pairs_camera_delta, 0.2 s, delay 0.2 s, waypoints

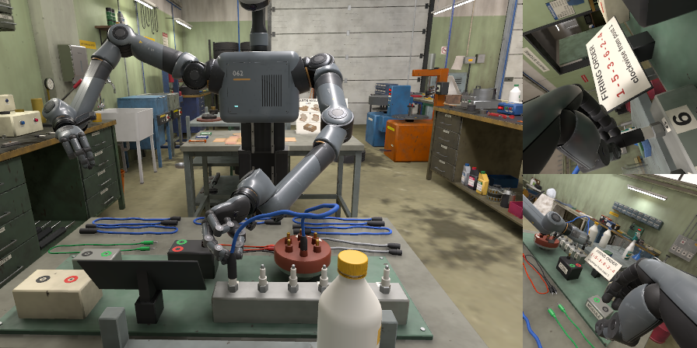R -503 -32 1013, 38 92 7, 41 -11 -91, 24, tips 17 27 124, 25 67 124, 6 67 124, -13 40 67. L -64 154 662, 26 58 -77, 94 2 34, 7, tips 13 -29 123, 24 -53 125, 6 -53 124, -14 -42 57. Base. Camera 473, -1 -96 -28

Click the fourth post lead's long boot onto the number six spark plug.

R: position x=+0 y=+3 z=-4 rotation rx=+0.3 ry=+0.0 rz=+0.0 grip=-1 thumb thumb_x=+0 thumb_y=-1 thumb_z=-1 index index_x=+0 index_y=+0 index_z=+0 middle middle_x=+0 middle_y=+0 middle_z=+0 ring ring_x=+0 ring_y=+0 ring_z=-1 | L: position x=+4 y=+5 z=-2 rotation rx=+1.4 ry=-0.1 rz=-0.2 grip=-7 thumb thumb_x=+8 thumb_y=-38 thumb_z=-16 index index_x=-2 index_y=+21 index_z=-9 middle middle_x=+0 middle_y=+19 middle_z=-10 ring ring_x=+0 ring_y=+0 ring_z=+0 | base forward=+0 left=+0 turn_left=+0.0
